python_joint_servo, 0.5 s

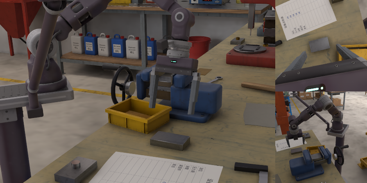R joints -5 54 -47 91 24 54 -89, 433 -249 102, -23 -21 -95, -69 72 1, 110. Camera 20 -1264 527, 28 90 -32, 95 -31 -4
arm.servo_j([-0.088, 0.948, -0.829, 1.596, 0.423, 0.950, -1.556])
arm.gripper.move(0.110)

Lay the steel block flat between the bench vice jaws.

arm.servo_j([-0.061, 0.981, -0.806, 1.599, 0.431, 0.893, -1.579])
